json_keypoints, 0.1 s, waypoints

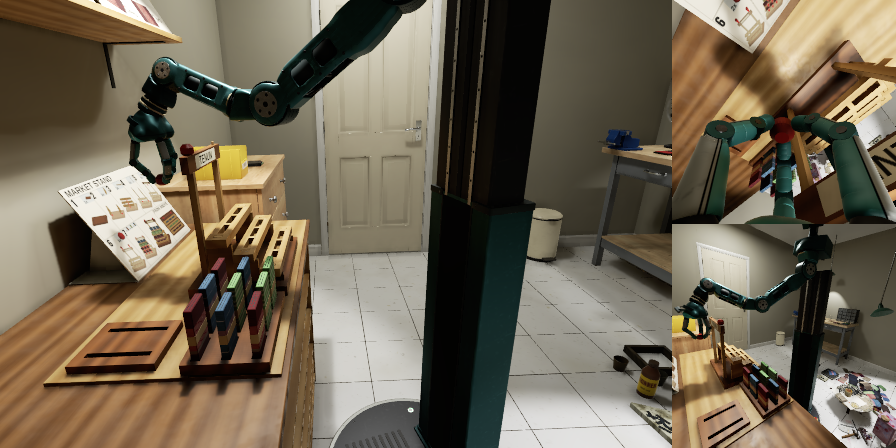R 581 -293 294, -5 -2 -100, -100 4 5, 25, tips 0 -22 151, 16 9 151, -19 11 151. Base. Camera 418 712 472, -25 -91 -32, -96 28 -3
{"arm": {"points": [586.8, -290.6, 414.0, 603.4, -294.2, 293.1, 558.6, -292.2, 295.2], "thumb": [0.0, -21.9, 151.5], "index": [16.2, 9.3, 150.6], "middle": [-18.8, 10.8, 151.3]}, "base": [0.0, 0.0, 0.000]}

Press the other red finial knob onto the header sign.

{"arm": {"points": [573.1, -315.3, 436.4, 582.9, -318.1, 315.9, 553.4, -316.0, 317.1], "thumb": [0.0, -11.5, 147.0], "index": [12.5, 6.9, 149.0], "middle": [-7.8, 1.8, 145.2]}}
